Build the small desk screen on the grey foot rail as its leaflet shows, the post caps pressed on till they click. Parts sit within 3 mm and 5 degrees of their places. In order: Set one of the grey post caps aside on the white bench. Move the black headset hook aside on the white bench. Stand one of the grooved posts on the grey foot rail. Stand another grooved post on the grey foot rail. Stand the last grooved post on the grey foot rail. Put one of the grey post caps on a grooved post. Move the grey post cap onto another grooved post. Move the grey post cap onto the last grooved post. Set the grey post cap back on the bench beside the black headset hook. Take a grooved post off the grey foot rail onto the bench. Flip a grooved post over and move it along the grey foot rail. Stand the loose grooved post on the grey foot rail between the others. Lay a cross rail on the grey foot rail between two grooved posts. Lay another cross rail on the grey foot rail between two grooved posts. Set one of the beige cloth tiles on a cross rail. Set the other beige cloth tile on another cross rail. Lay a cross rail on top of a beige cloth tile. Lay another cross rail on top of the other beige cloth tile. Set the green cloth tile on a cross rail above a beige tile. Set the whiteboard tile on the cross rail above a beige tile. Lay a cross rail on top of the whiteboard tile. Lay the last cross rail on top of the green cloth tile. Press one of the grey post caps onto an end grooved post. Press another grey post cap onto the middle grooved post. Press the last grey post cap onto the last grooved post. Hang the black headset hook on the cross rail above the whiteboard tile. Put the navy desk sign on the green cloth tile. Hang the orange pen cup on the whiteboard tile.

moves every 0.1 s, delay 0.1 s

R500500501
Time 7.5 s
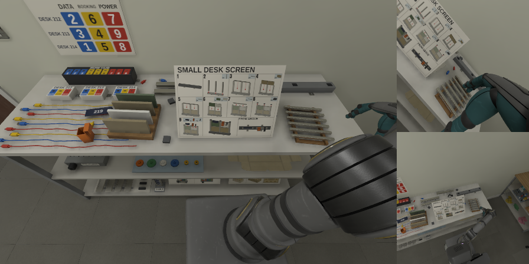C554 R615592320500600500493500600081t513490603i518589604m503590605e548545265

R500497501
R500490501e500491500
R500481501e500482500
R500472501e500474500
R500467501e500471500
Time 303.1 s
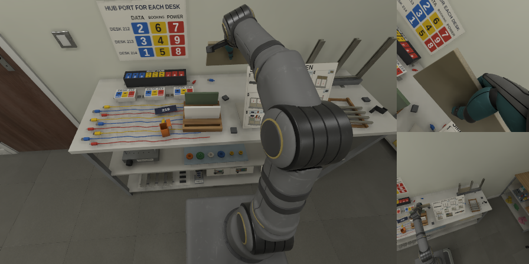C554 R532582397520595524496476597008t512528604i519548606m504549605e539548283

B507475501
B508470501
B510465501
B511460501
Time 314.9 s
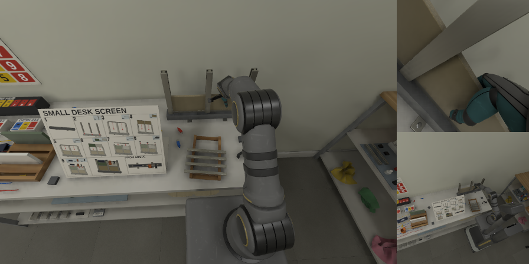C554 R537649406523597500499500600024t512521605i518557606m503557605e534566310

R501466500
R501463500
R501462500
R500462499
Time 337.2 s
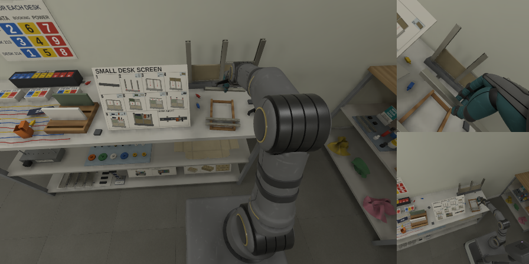C554 R532618397497599516502484599008t513528605i518548606m503549606e538551290

hold
R500492500
hold
hold
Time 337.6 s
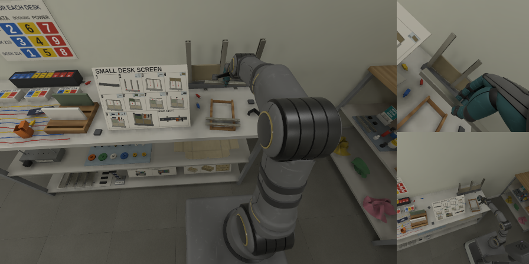C554 R531611396496598519502481598008t513528605i518548606m503549606e538549287

hold
hold
B507501500
B519503500
R500501503500500500500 B534505500
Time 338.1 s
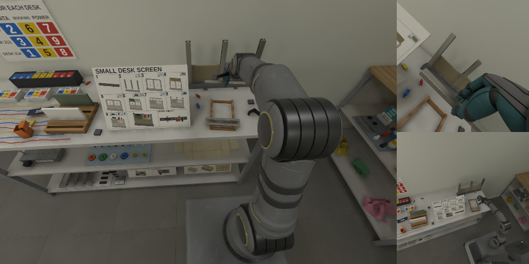C554 R531611397496598519502481598008t513528605i518548606m503549606e538549288

B546507500
B555508500
B561509500
B564509500
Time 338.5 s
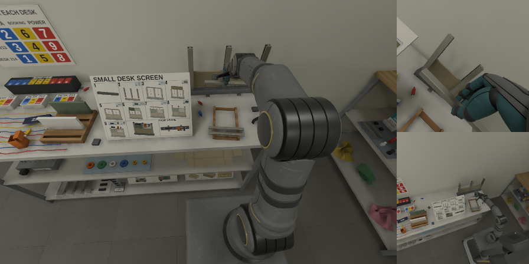C554 R531611397496598519502481598008t513528605i518548606m503549606e538549290

B562509500
Rt500509497 B557508500
B548507500
B537506500
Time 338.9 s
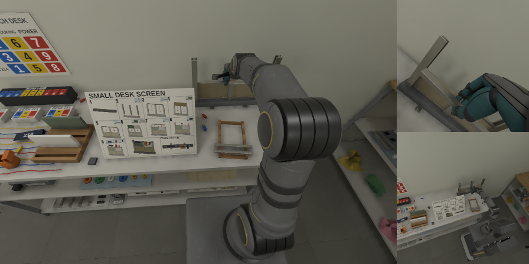C554 R531611396496598519502481598008t512528605i518548606m503549606e538549288

B524504500
hold
hold
hold
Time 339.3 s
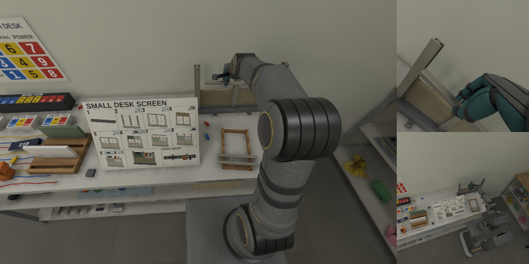C554 R531612396496598519502481598008t512528605i518548606m503549606e539549285

hold
hold
hold
hold
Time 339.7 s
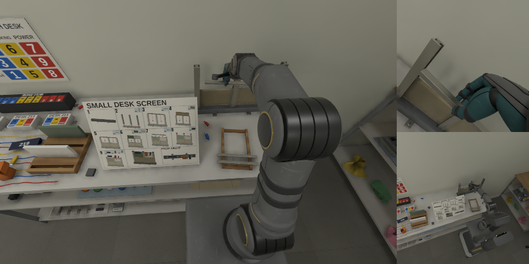C554 R531611397496598519502481598008t512528605i518548606m503549606e538549287

R498488503502500500500
R495476507504499501500
R492461511508498502500
R490453516510498502500
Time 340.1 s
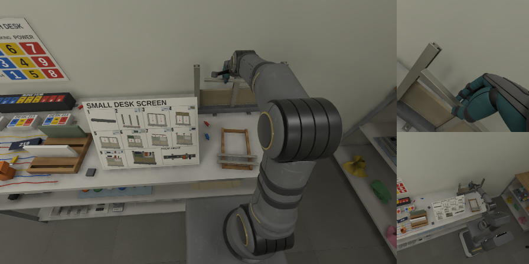C554 R530606398495597522501478598008t512528605i518548606m503549606e538549286

R488455525513497503500
R487464534514497503500
R488480538513497503500
R491493536511498502500
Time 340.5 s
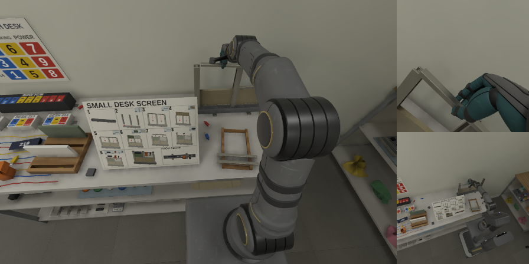C554 R526595406492594533499467594008t512528605i518548606m503549606e538549287

R494500525
R497501514505499501500
hold
hold
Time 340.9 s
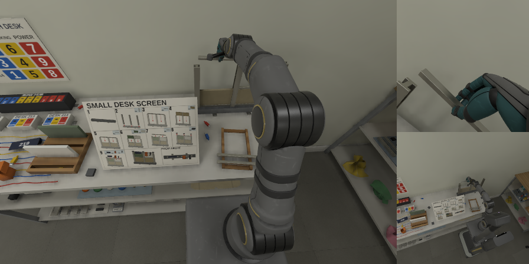C554 R524594414490591540498459591008t512528605i518548606m503549606e538552293

hold
hold
R501506500501501500500
R501512500502502500500
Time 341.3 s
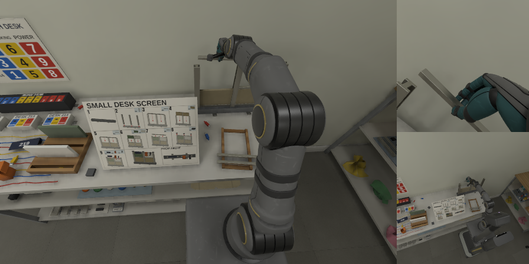C554 R524594414490591541498458591008t512528605i518548606m503549606e538552293

R500516500502503500500
R501515500
R502510500
R505507500500500499500
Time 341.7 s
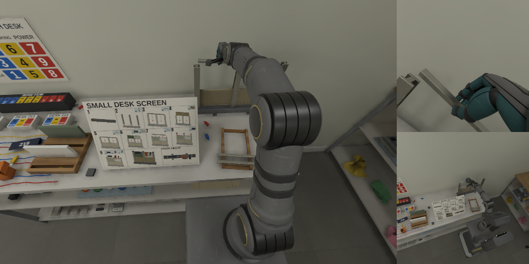C554 R524599414491590543501457590008t512528605i518548606m503549606e537552294

R505506501500500496500
R502507500500500494500
R500506497500500493500
R499504495
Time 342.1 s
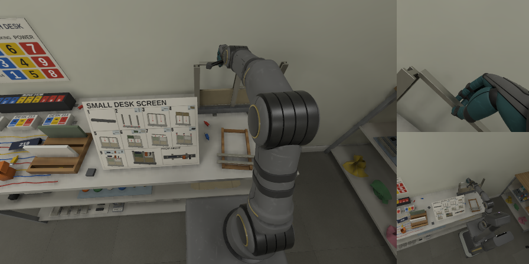C554 R525601414495590543499457590008t512528605i518548606m503549606e536553294

R500502495498500497500t501509498m501496498
R500501497494500498500
R500500500490500499500
R500500502486500499500
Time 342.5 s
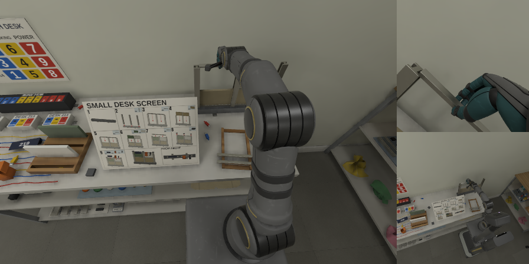C554 R525601413498591541497459591008t512528605i518548606m504549605e535552293

R500500503484500499500
R500500504483500499500
R500501504482500499500
R500501504482500499500
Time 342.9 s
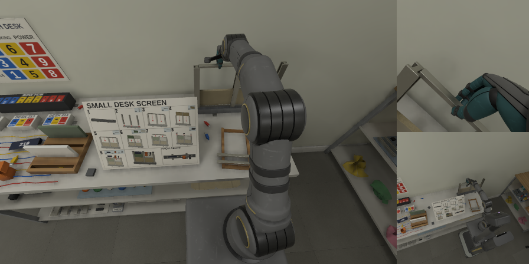C554 R525601413499597522497478597008t512528605i518548606m504549605e534556299

R500500504483500499500
R500500504484500499500
R500501504488500500500
R500503504492500500500
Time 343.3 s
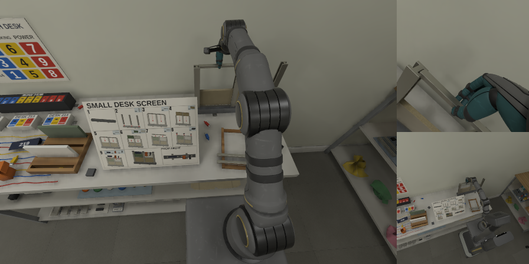C554 R525602414500600505497495600008t512528605i518548606m504549605e534562307

hold
R500501502498500500500
R501500501
hold
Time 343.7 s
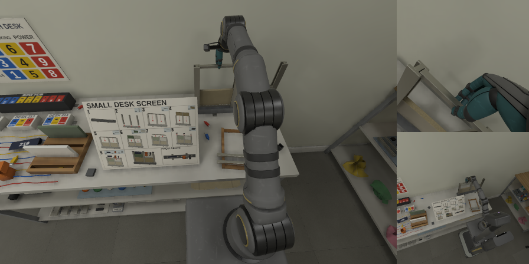C554 R524603414500600501497499600008t512528605i518548606m504549605e534565310

hold
hold
R501507500499500500500
R501515501498500501500
R500522501
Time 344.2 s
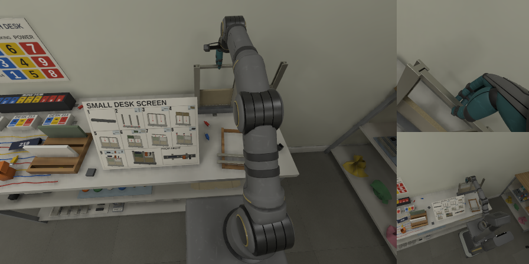C554 R525604414500600501497499600008t512528605i518548606m504549605e534565310

R500527501498500501500
R501534500
R501541500t502509497
R501547500
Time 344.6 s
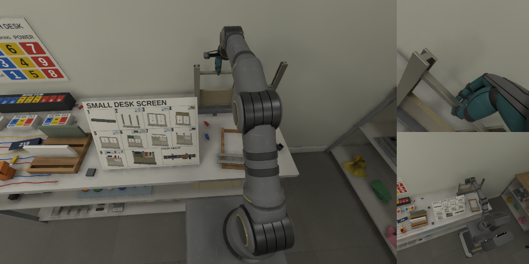C554 R524614415499600499497501600008t513528605i518548606m504549605e534566311

R500548500
R500544499
R500537499
R501528499
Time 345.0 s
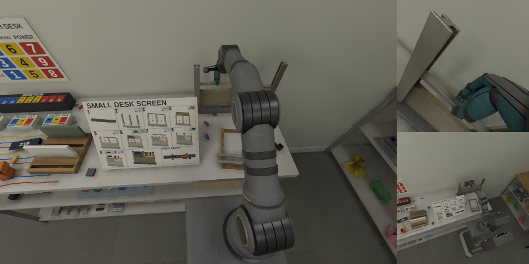C554 R524628414499600499497501600008t513528605i518548606m504548605e533567312

R501520500
hold
R501506500
hold
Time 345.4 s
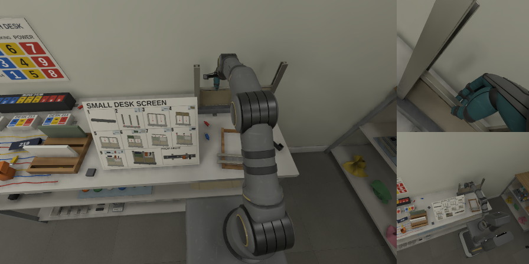C554 R524633415499600499497501600008t513528605i518548606m504548605e533568313

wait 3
Rt501505499i499497499m500498499
Rt500499500i500499500m500499500
Ri500501500m500501500
Rt500499500i500502500m500502500
Rt500498500i500503500m500503500
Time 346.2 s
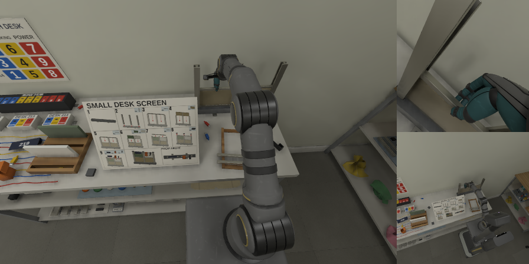C554 R524633414499600499497501600010t513526605i518548606m504549606e533568313

Rt500497500i500503500m500503500
Rt500494500i500509500m500507500
Rt500496500i500507500
hold
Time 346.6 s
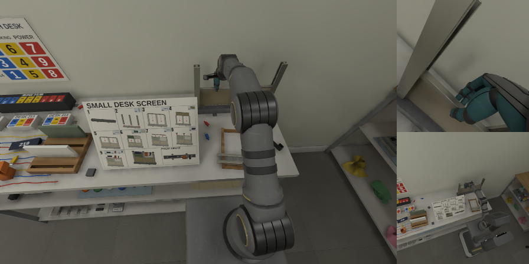C554 R525633414499600499497501600020t513522605i518554606m504554605e533568313

hold
hold
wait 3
R500493500
R501481500
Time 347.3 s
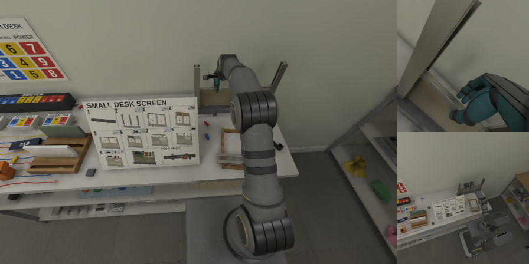C554 R524633414499600499497501600024t513521605i518558606m504557605e533568313

R500468496t500501500i499499500m500499500
R499461489
R496455478
R493451466
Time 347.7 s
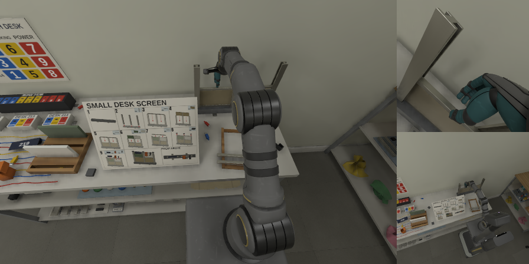C554 R524623412499600499497501600023t513521605i517557606m504556605e533564309

R488446458499500500500
R484444453
R477445454498501499500
R469448456497501499500
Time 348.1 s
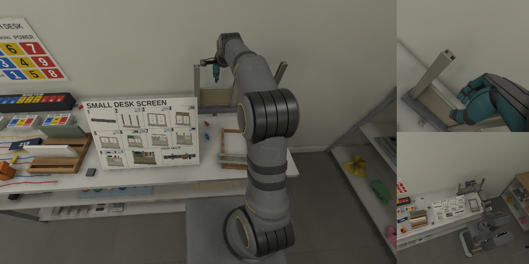C554 R520606399499600499497501600022t513522605i517557606m504556605e533554296

R463456462496501499500
R460468470
R466480479497501500500
R478489488
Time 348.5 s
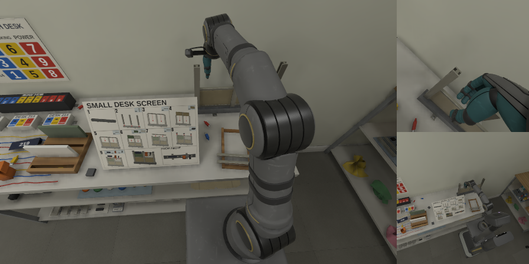C554 R508595388500600496498504600022t513522605i517557606m504556605e531550288

hold
R497498498499500500500
hold
hold
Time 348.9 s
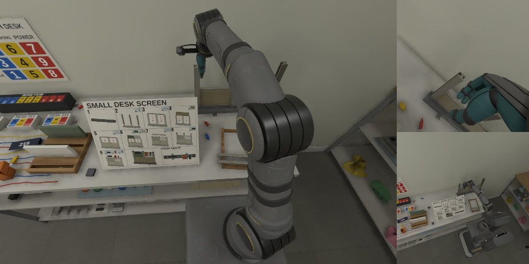C554 R505594387500600495498505600022t513522605i517557606m504556605e531550288

hold
B500502500
B500508500
B499516500
B498525500
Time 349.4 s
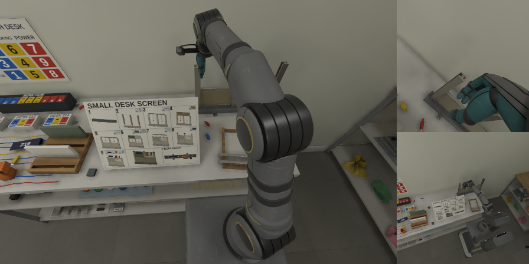C554 R505594387500600494498506600022t513522605i517557606m504556605e530551288

B497534500
B497542500
B496549500
R499500501 B496556500
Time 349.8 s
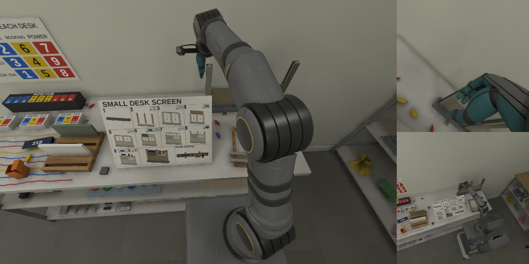C554 R505594387500600494498506600022t513522605i517557606m504556605e530551288

B496561500
B495566500
B495570500
B494573500
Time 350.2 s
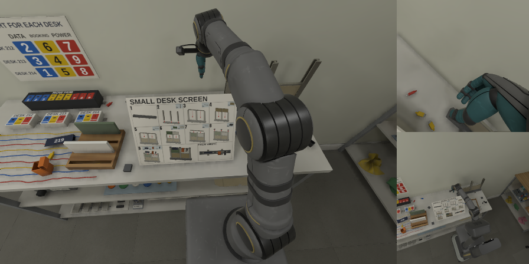C554 R505594387500600494498506600022t513522605i517557606m504556605e530551288

B494574500
B494574500
B495573500
B495571501
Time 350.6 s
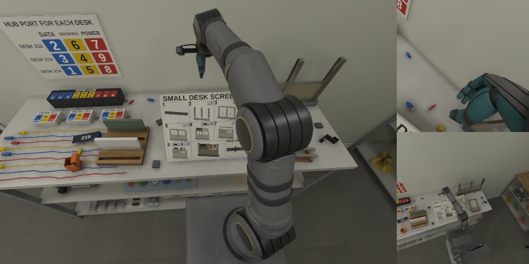C554 R505594387500600494498506600022t513522605i517557606m504556605e531551288

B495568501
B496564500
B496559500
B496552500
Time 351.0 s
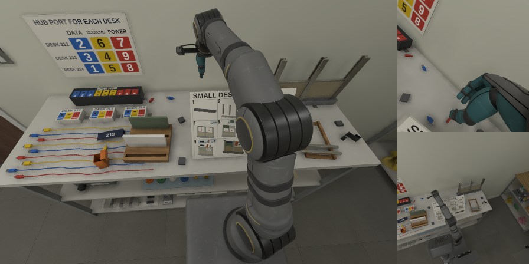C554 R505594387500600494498506600022t513522605i517557606m504556605e531551288

B496546500
B497538500
B498530500
B499521500
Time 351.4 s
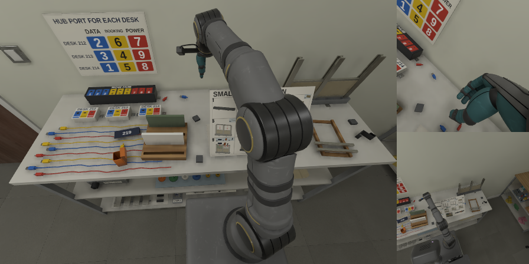C554 R506594387500600494498506600022t513522605i517557606m504556605e531550288

B499513500
hold
hold
hold
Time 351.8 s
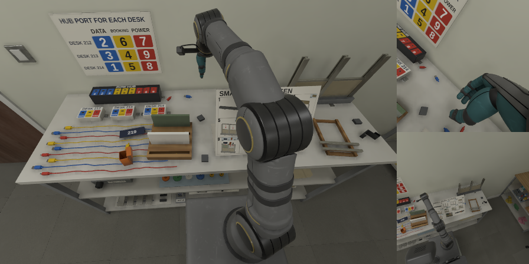C554 R506594387500600494498506600022t513522605i517557606m504556605e531551288

hold
hold
hold
hold
R486504498
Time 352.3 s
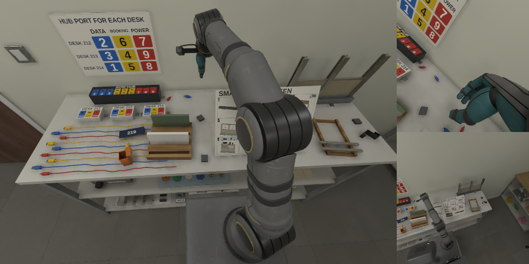C554 R505594387500600494498506600022t513522605i517557606m504556605e531551288

R471510495499501500500
R455522494
R448533494
R447544495
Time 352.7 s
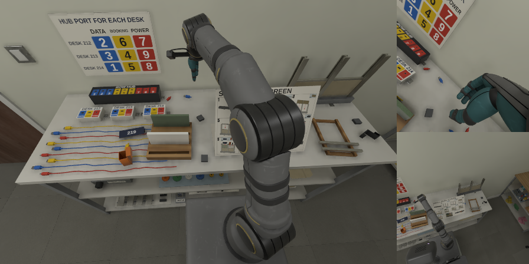C554 R494599385500600494499506600022t513522605i517557606m504556605e527552290

R450553495501500500500
R455559494502500500500
R460563493503500500500
R465565492503500500500
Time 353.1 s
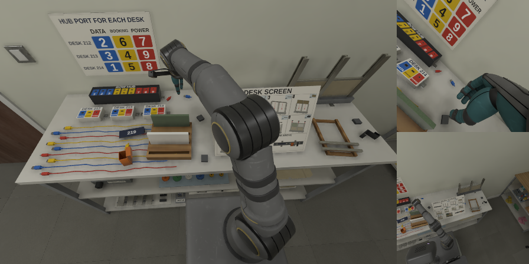C554 R480616384501600495499505600022t513522605i517557606m504556605e520555292

R469566491504499501500
R475560492504499501500
R480551492504499501500
R488533494
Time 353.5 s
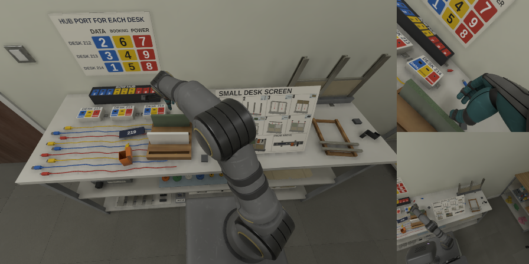C554 R472633381500600498499502600022t513522605i517557606m504556605e514558293

R494518497
hold
hold
R501500500
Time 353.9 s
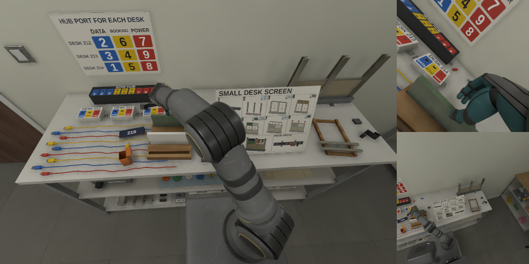C554 R469640380500600500499500600022t513522605i517557606m504556605e510561293

hold
R501501500
R501510500
R501521500
R501530500
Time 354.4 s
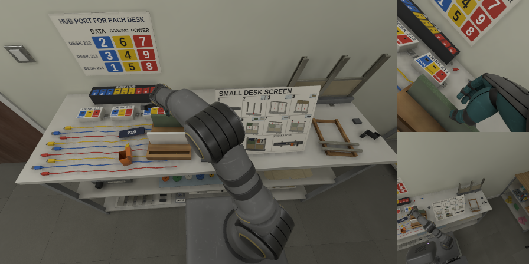C554 R469642380500600500499500600022t513522605i517557606m504556605e510562294

R501534500
R501535500
R501534500
R501531500
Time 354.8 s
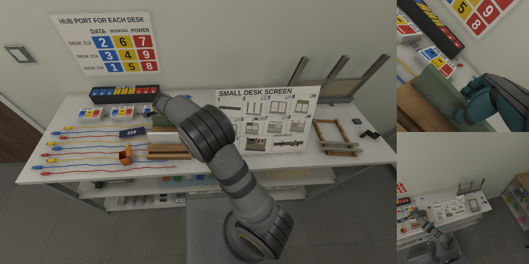C554 R469653380500600500499500600022t513522605i517557606m504556605e506566296

R501526500
R501522500
R501517500
R501512500
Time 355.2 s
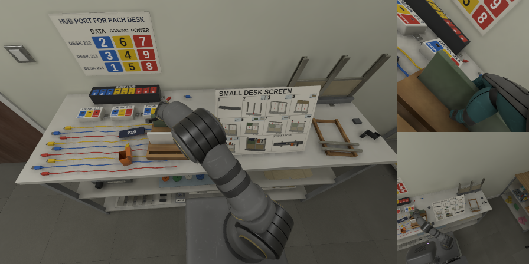C554 R469660380500600500499500600022t513522605i517557606m504556605e503569297

hold
hold
Rt500505500i500495500m500497500
Rt500507500i500493500m500495500
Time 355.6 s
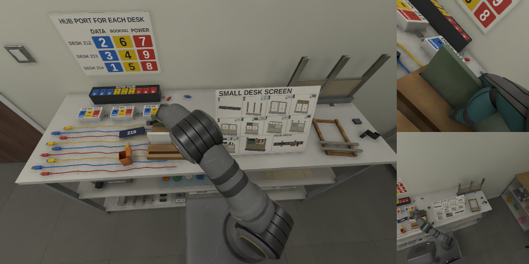C554 R469662380500600500499500600021t513522605i517556606m504556605e502570297

Ri500492500m500495500
Rt500506499i500496499m500494499
Rt500506500i500499499m500495500
Rt500501500i500498499m500499500
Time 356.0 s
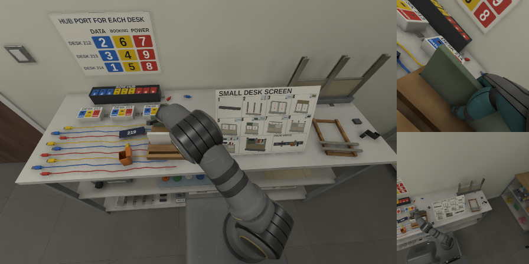C554 R469662380500600500499500600010t513528605i517551606m504551605e502570297

Rt500505498i500493498m500499499
Rt501509496i500490497m500498498
Rt501509497i500491498
R501499500m500497499
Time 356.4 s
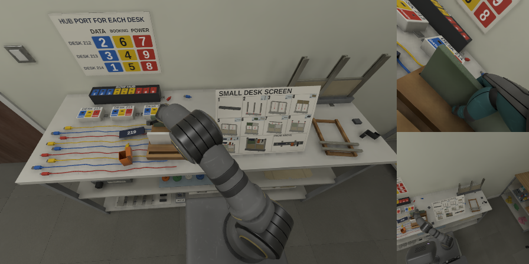C554 R469662380500600500499500600008t513529604i518549606m504551605e502570297

hold
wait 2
R501486500
R501473500
R501460500
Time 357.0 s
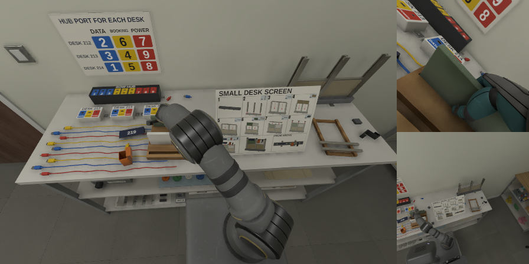C554 R469662380500600500499500600008t513529605i518549606m503550605e503570297

R501455500
R501453500
R502452500
R504451501
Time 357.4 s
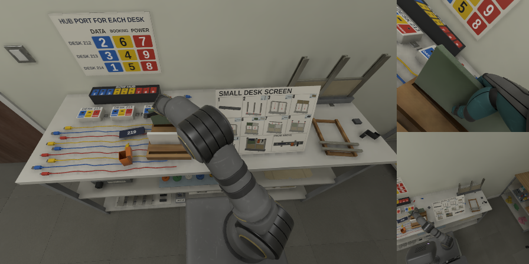C554 R469648380500600500499500600008t513529605i518549606m503550605e508563294

R509450503
R520448508502500500500
R532445512503500501500
R542443516505500501500
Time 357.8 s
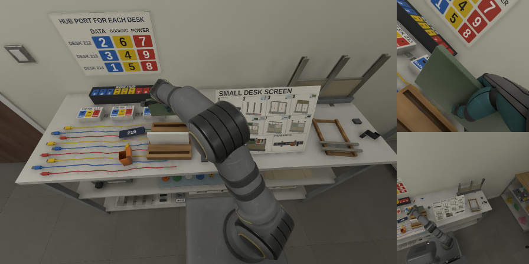C554 R471634381500600501499499600008t513529605i518549606m503550605e513559292

R546441517505500501500
R546440517506500501500
R545438517506500501500
R544438517507500501500
